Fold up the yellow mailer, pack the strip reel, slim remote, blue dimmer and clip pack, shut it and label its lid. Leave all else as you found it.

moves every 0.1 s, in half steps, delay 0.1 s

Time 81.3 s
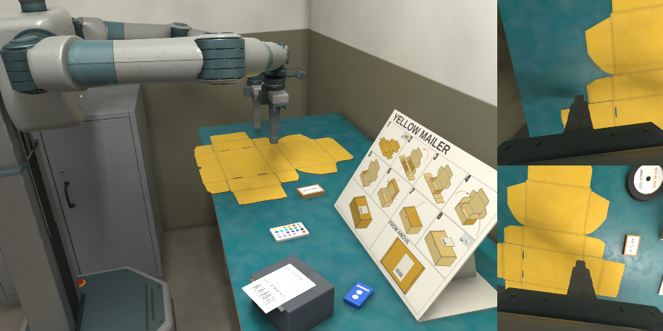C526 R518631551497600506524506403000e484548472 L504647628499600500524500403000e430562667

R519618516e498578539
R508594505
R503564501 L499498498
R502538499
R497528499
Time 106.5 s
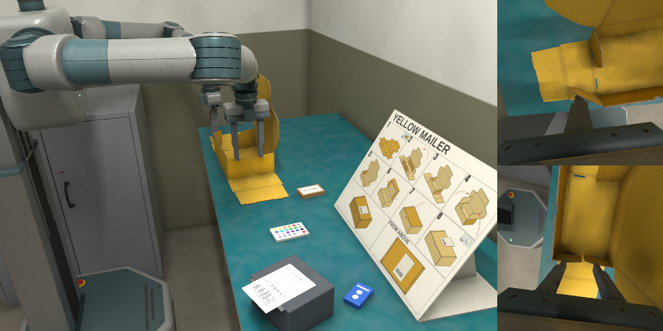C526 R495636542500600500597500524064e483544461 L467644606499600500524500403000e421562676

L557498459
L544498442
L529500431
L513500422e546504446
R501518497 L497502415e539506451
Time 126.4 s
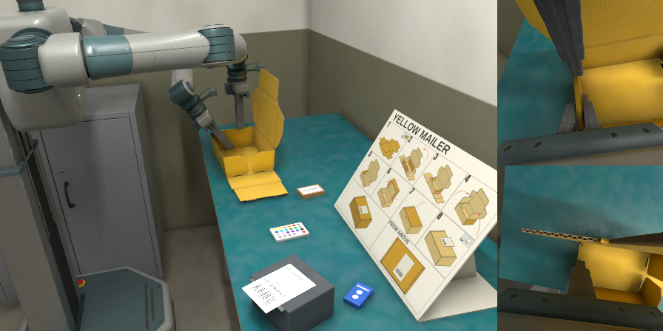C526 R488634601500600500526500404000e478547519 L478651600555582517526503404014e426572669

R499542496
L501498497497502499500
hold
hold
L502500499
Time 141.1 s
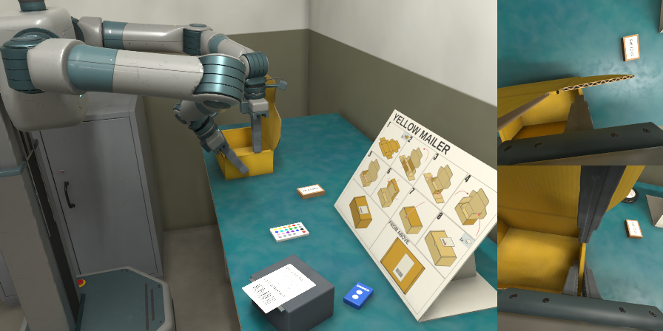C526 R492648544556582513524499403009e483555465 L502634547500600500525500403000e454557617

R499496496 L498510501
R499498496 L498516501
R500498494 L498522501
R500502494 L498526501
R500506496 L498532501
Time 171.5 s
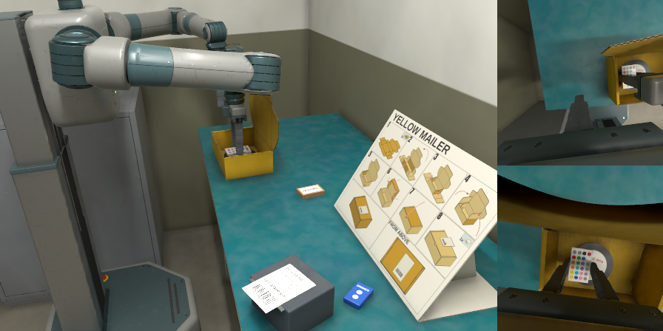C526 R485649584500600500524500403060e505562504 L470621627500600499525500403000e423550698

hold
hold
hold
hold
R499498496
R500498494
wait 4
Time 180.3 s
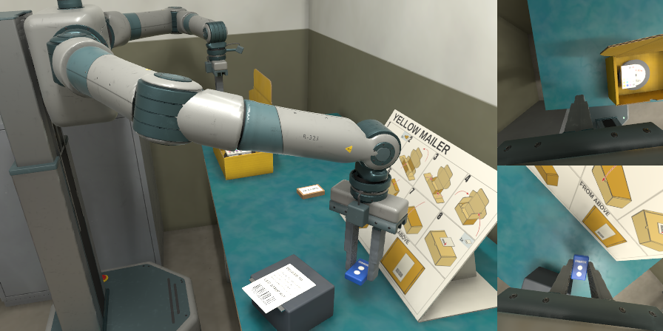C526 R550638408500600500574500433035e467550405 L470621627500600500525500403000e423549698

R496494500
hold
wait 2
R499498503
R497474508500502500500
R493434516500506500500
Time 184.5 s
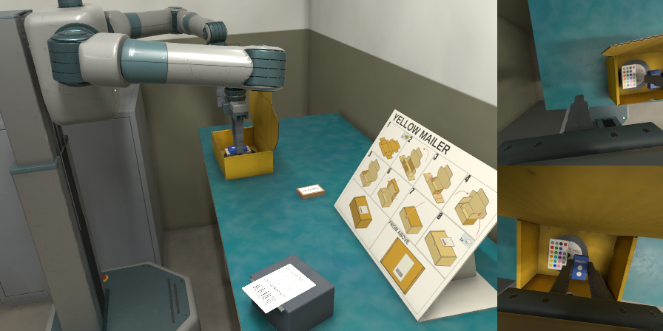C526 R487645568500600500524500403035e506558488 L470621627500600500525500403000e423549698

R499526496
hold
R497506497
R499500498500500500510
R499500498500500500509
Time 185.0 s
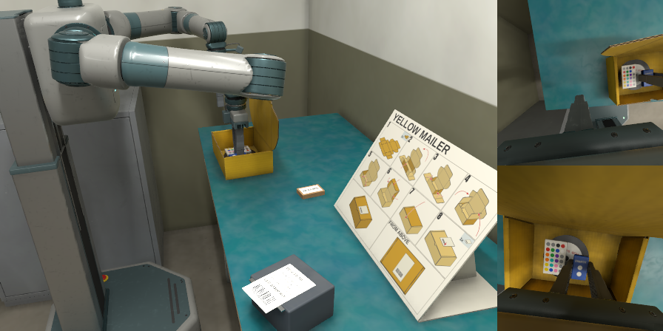C526 R487648568500600500524500403036e506560488 L470621627500600499525500403000e423549698

R499498498
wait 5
R500500496
R500500494
hold
hold
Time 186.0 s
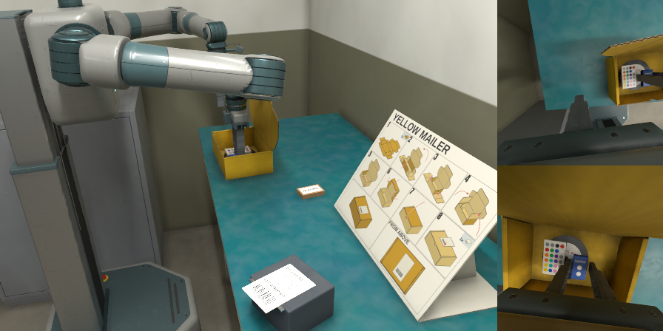C526 R487649568500600500524500403044e506560488 L470621627500600499525500403000e423549698

hold
R499452498e504466500
R500408496e507438495
R505372485e508414476
R510376464
R523408427
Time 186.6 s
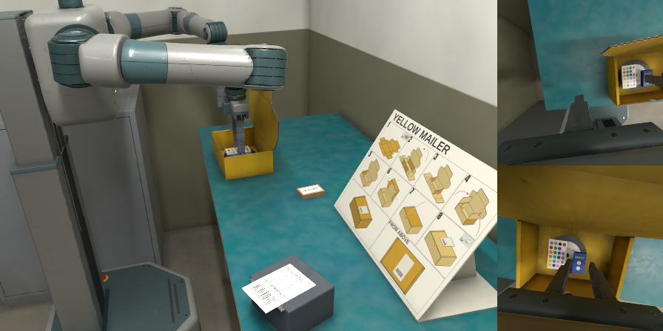C526 R488635567500600500524500403044e507549484 L470621628500600499525499403000e423549698

R535448396
R545478373498498501500
R549492365
R548498364500496500500e464494362
R546500364500498500528e457492367
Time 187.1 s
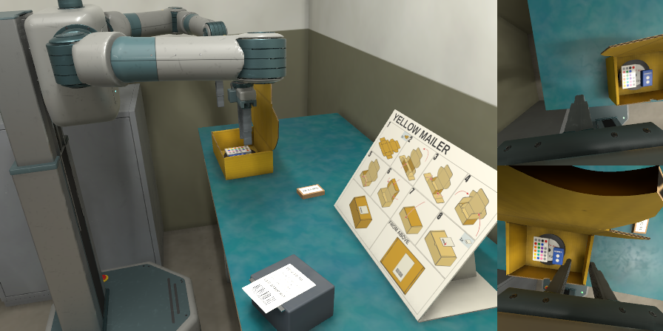C526 R496625545500600500525500403044e503544458 L470621627500600499525500403000e423549698

R546500364500498500500
R548498364498498501500
R551498367
R559498374
R581500411499498498500
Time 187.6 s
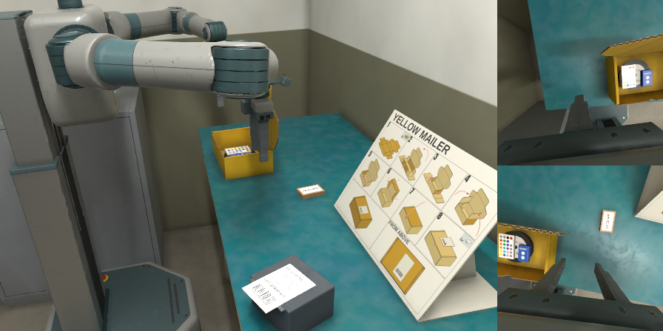C526 R506626517500600500527500404072e491544432 L470621627500600499525500403000e423549698

R603506451e495502493
R618526495499498498500e523510536
R619550518497498499500e540518566
R612574530
R600582530499498498500
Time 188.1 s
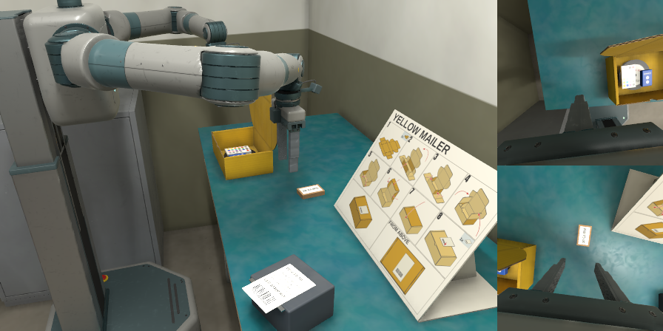C526 R528631510499600500528500404072e493547436 L470621627500600500525500403000e423550698

R566562522
R532536511
hold
hold
hold
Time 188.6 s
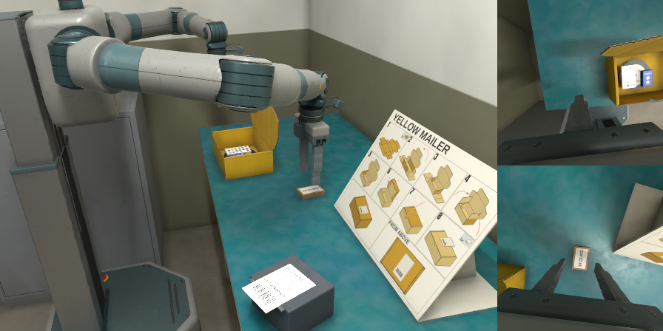C526 R539641513499600500529500404072e496551442 L470621627500600500525500403000e423550698

hold
hold
hold
R499498503
hold
hold
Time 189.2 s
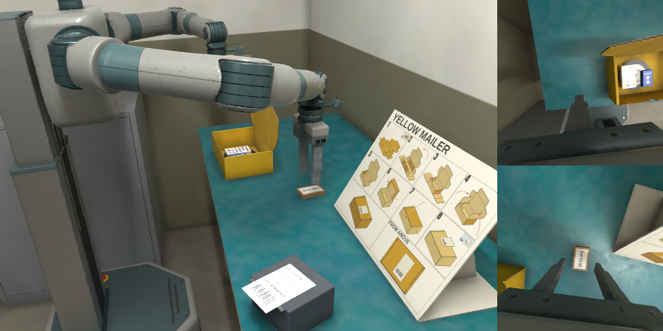C526 R539641513500600500529500404072e497551442 L470621627500600500525500403000e423550698

hold
hold
R499526498500498500500
R502550495500496500500
R502564495
R501556497
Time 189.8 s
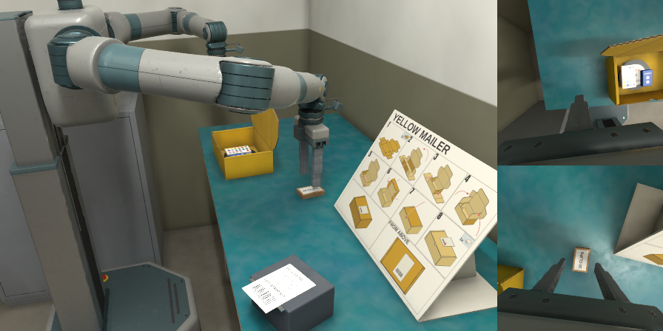C526 R539646513500600500530500405072e497555443 L470621627500600500525500403000e423550698

R500540500
R496526500
R498512501
R498504501
hold
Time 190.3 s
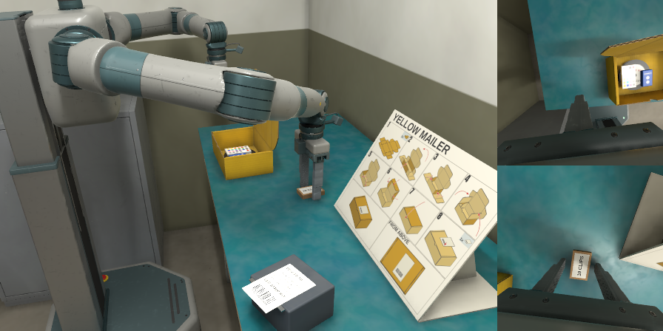C526 R539653513500600500530500405072e497558444 L470621627500600500525500403000e423550698

hold
R497498499500500500460
hold
hold
hold
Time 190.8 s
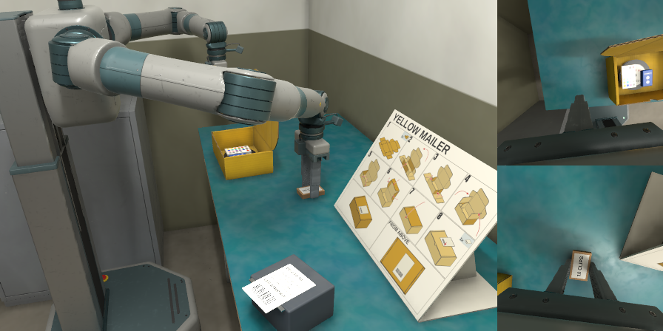C526 R539653513500600500530500405042e497558444 L470621627500600500525500403000e423550698

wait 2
R497488499
R497470499e503480503
R500442500
R498412501
R498412501
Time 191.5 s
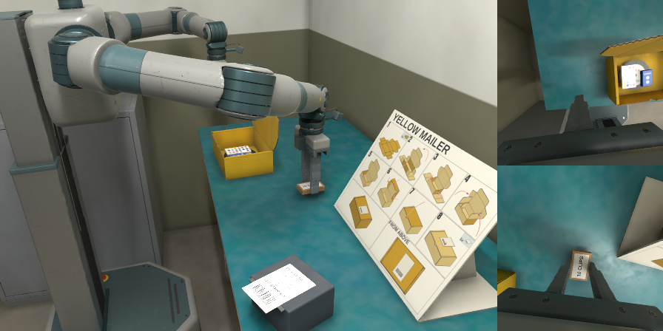C526 R539646513500600500530500405042e497554443 L470621627500600500525500403000e423549698

R497438499
R497472499
hold
hold
hold
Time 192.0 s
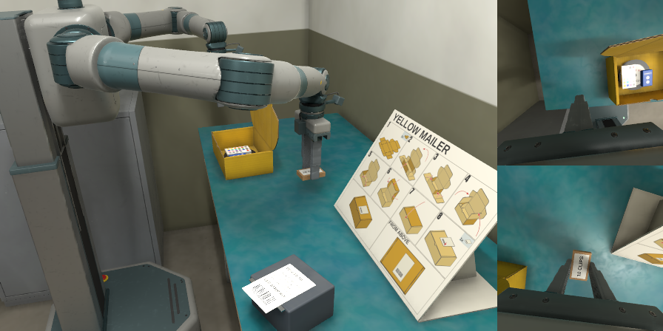C526 R540638513500600500530500405042e497550442 L470621627500600500525500403000e423549698

R489456500
R475418503500502500500
R439412509e489456478
R401440515500502500500e488468475
R374474517500502500500e487480477
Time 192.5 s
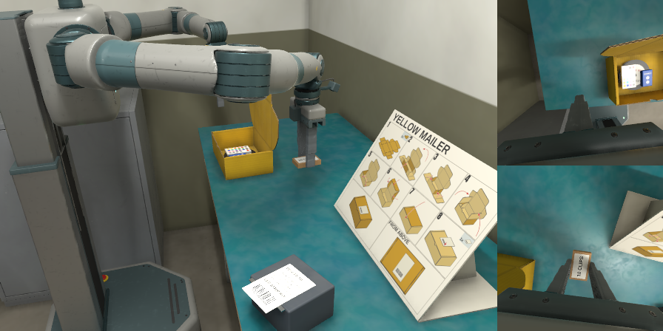C526 R532627514500600500530500404042e495544438 L470621627500600500525500403000e423549698

R363490518
R360498522501502502500
R363498529
R379498553499502503500
R399500582499502503500e538504575
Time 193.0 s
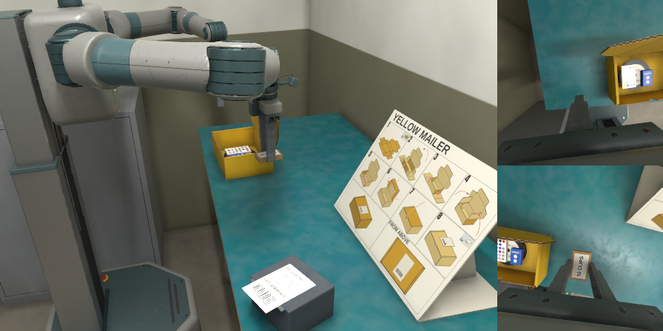C526 R505625520501600500528500404042e494543437 L470621627500600500525500403000e423549698

R427500610499504503500e551504609
R447500628e553498632
R460498635
R463498637503502501500
R464500634
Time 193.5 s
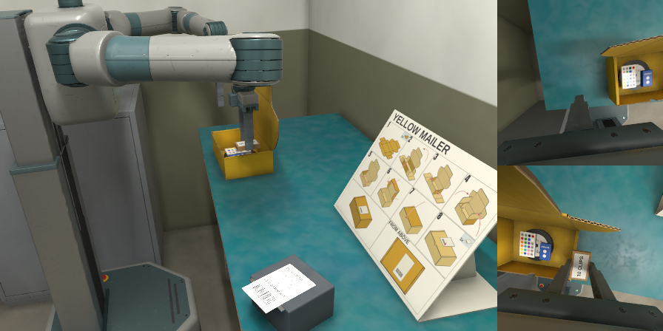C526 R493626545500600499526499404042e504543463 L470621627500600500525500403000e423549698

R466498633502502499500
R466498635502502499500e514506642 Le502502499
R466502635e507508641
R469520626502502499500e499516631
R473546609
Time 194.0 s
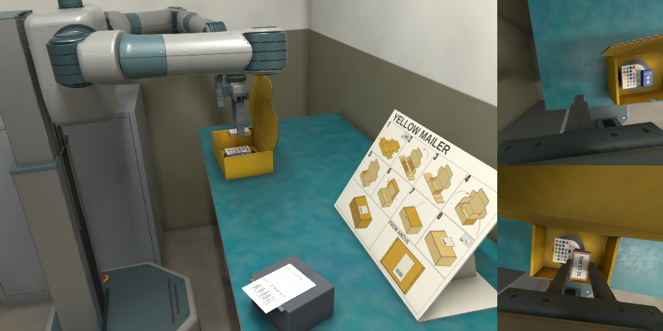C526 R487626573500600499525499403042e507545492 L470621628500600500525500403000e423549698

R481582572
R488606537
R495596510
R499568498
R499536496
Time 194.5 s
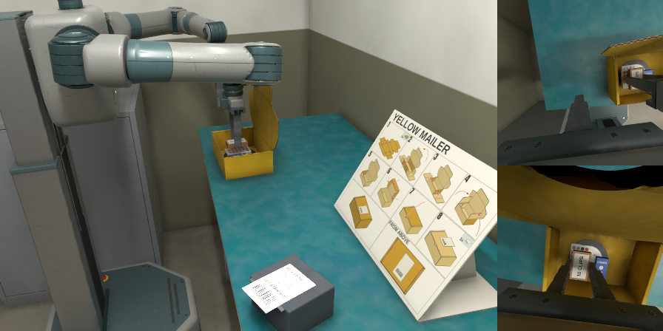C526 R485644583500600500524500403042e506557503 L470621627500600500525500403000e423549698

R499518496
hold
R499502498500500500510
hold
hold
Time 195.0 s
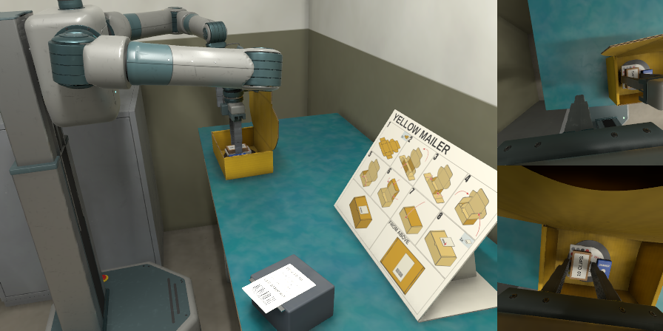C526 R485647583500600500525500403052e505559503 L470621627500600499525500403000e423549698

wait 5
R499498496
hold
hold
R499462496 L518488502493524488500
R499426496e505452496 L537480507486548475500
R500396489e508430482 L554472511480568465500
R500394477502496499500 L557468514479576461510
R507410450512478493500 L559468514478576459509
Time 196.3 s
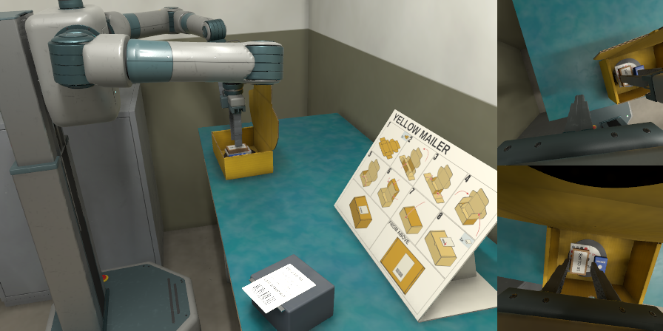C526 R485635582500600500525500403052e506550500 L476618629511599490498490400000e414549703

R513432422523456487497 L561468513478576459500
R519456400531438481500 L562468510478576459500
R519472390535430480500 L562468510478576459500
R519482388537426479500 L562468510478576459500
R517484388536426477500e443510282 L562470510478576459500
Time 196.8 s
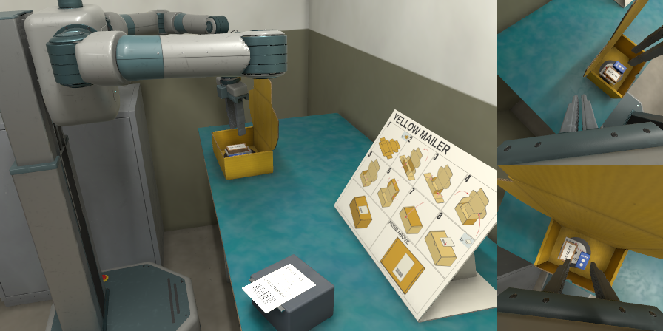C526 R488624565507598520557512419049e505546466 L489612631525590463443483420008e403553707

R517486388536426477500 L562474500477576457500e516530492
R517486388534428478500 L560482488478574459500e537538484
R517488395533432481500e395500311 L549492472480566465500e548536479
R514490404530438482500e396500343 L539502463484556470500
R516488414530444482500e401498371 L527508459489542476500
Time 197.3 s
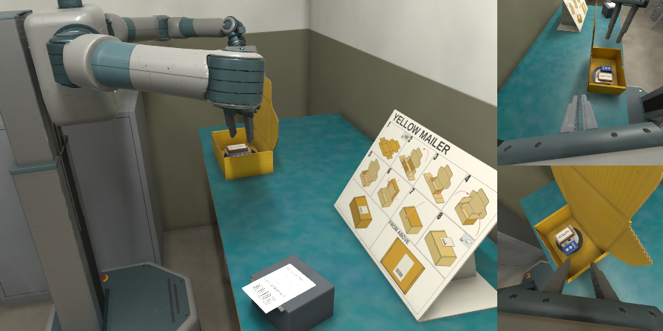C526 R492621543504588547591516462049e486547424 L501609630521575437408493461008e409559704

R517486423528448483500e409508398 L518512459492526486500
R521484427527450485500 L511512457
R528480433524448484500e432528436 L511512457
R540474444526446484500e452540459 L510516453
R553466454528444483500e472548479 L510518453
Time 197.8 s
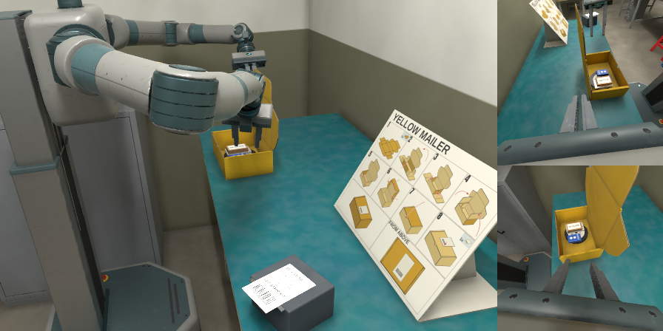C526 R496618527493578562600509501049e469550407 L505611621517571431403500476008e415563701

R569456469523456487500e498538501 L507514463
R582448483e523514521
R586440501507490495500
R586438516
R563446542
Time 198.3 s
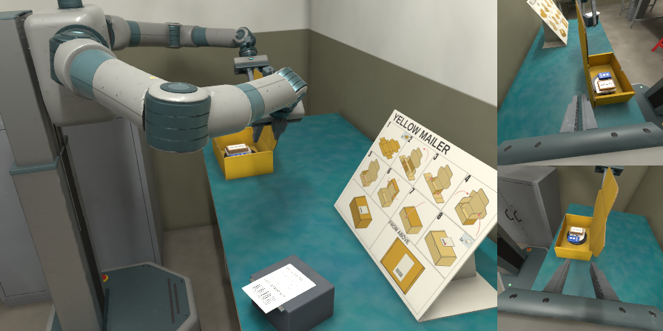C526 R512609522483571569597500524049e472554409 L506613616517571431403499476008e418564699

R534460571
R503482591
R483506601e554502563
R473524603e549508560
R471536601e549514565
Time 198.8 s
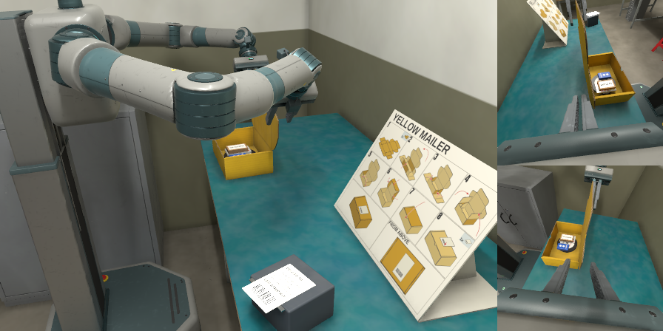C526 R517604537483571568597500524049e483553421 L506614616517571431403500476008e418564699

R472544599e545524566
R473548596e544528569
R479540573e535518557
R486524542e519514533
Re507506512
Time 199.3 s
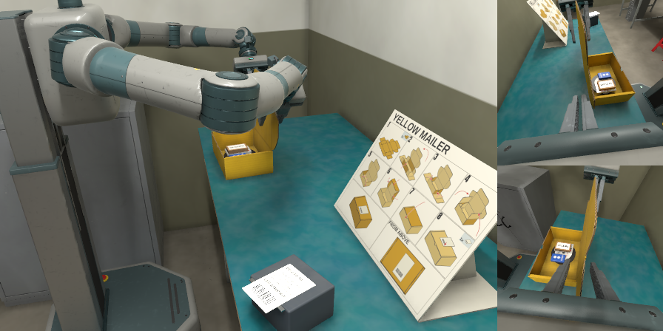C526 R512613556483571568597500524049e491557432 L506614616517571431403499476008e418564699

hold
hold
hold
hold
hold
R498498501 L499500498
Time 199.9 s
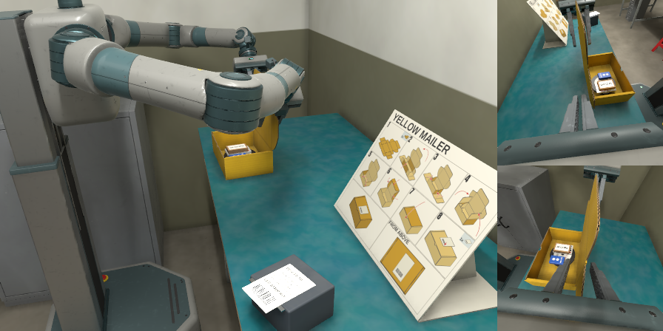C526 R512614557483571569597500524049e491557433 L506614616517571431403500476008e418564699

hold
hold
L500498500
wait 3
R498498501500500500460
R498500501500500500460
R500500500500500500460 L497498499
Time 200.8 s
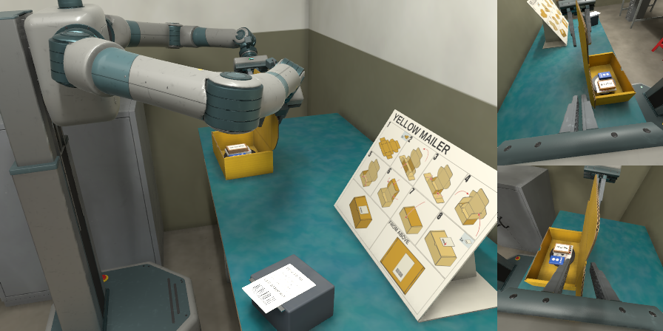C526 R512614558483571569597500524020e491557433 L506614616517571431403500476008e418564699

R499500498500500500480
hold
R497498499
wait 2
L492498497499500498514
L474500493
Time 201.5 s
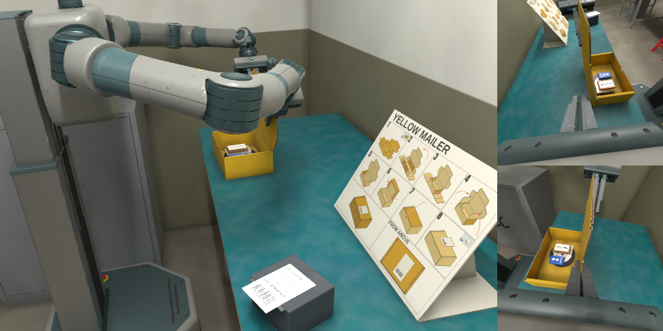C526 R512614558483571568597500524002e491558433 L506614616517571431403500476008e418564699

L458502486500500500525
L455502479
L461500470500500500510
L473500459
L485500450500500500505
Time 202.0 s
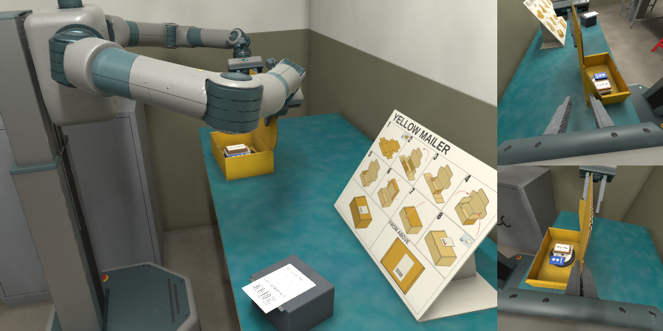C526 R512614557482571568597500526002e491558433 L500614613518571431403500475044e414564701

L497500441
L504500438
L512500436500500500497e545500478
L515498439500500500488
L517496444
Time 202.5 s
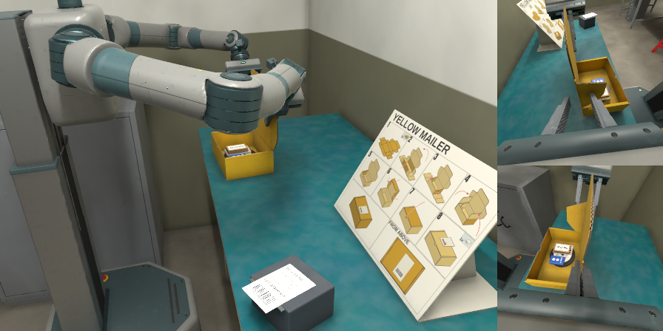C526 R512614557483571568597500524002e491558433 L499614602517571432403500476036e420565698

L519496454499500498482
L514498469
L511498483499500498488
hold
hold
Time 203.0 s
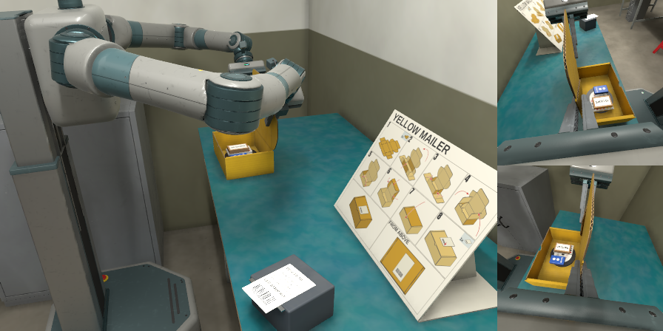C526 R512614557483571568597500524002e491558433 L502614595517571432403500476008e425565695

L500498496500498500500
R496494500500500500522 L500498496
R499486492
R504472477
R511450455
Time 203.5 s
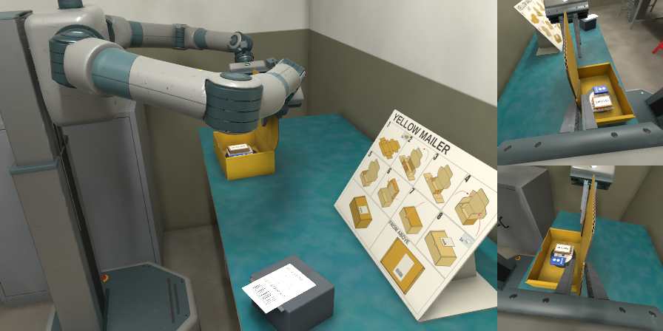C526 R512613557483571568597500524024e490557432 L503614594517571432403500476008e426565695

R512432437
R515422428e471466453
R522424429e477464464
R542442443
R556472461
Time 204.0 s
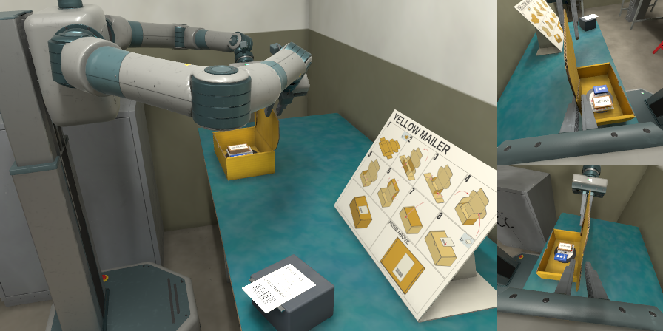C526 R516599544483571569597500524024e485551423 L503614594517571432403500476008e426566695

R552520484 L500498500
R533566498
R515596505e510544520
R497596503500500500497e502542510
R473566497e491526493
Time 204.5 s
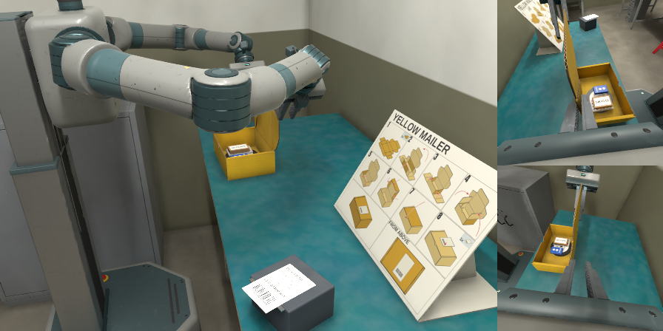C526 R524608541482571568597500524023e486556426 L503614594517571431403500476008e426565695

R452534493500500500513e484512480
R447508497
R448502505500500500516
R457500521
R462500536500498500504
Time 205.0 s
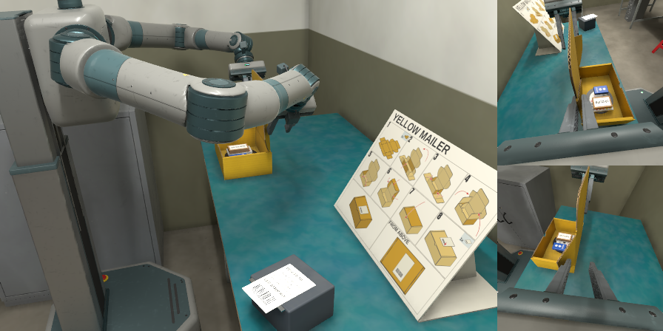C526 R517614541483570569597500524044e483558422 L502614594516571432403500477009e426565695

R469500548
R473498558
R479498562
R483498560500500500488
R487498556e530494544
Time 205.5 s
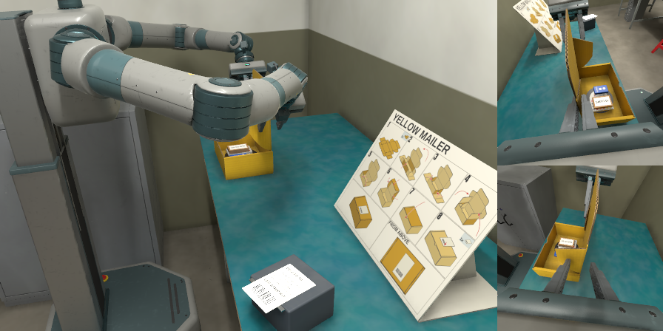C526 R511614551482571569597500525048e488558428 L503614595516571431403500477008e426565695

R493496548500502500471e526492539
R498496533e517498528
R499496520500502500460e512500519
R500498506500500500460e507502512
R501498502500500500473e504500505
